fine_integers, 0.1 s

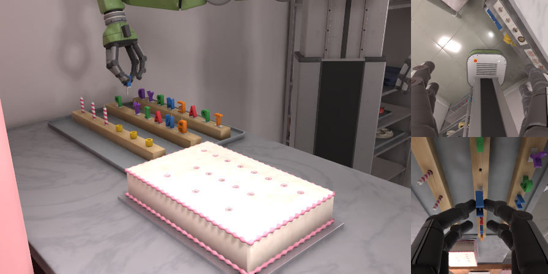R 137 -646 140, 25 23 -94, -69 73 -1, 5, tips 18 -10 146, 18 11 147, -18 19 147, -18 -19 147. L 378 86 175, 0 0 -100, 0 -100 0, 126, tips 18 74 147, 18 -74 147, -18 -74 147, -18 74 147. Base. Camera 1308 -376 414, -93 -5 -36, -4 100 -1
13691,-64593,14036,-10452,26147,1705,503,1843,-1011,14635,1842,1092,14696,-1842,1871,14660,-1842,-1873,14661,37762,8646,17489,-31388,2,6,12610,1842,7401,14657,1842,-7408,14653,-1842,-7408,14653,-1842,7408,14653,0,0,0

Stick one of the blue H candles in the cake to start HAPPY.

17988,-62107,15562,-10446,26117,1802,0,1843,-139,14260,1842,-174,14137,-1842,1891,14682,-1842,-1892,14683,37778,8682,17479,-31411,8,-1,12610,1842,7401,14657,1842,-7408,14653,-1842,-7408,14653,-1842,7408,14653,14,8,6
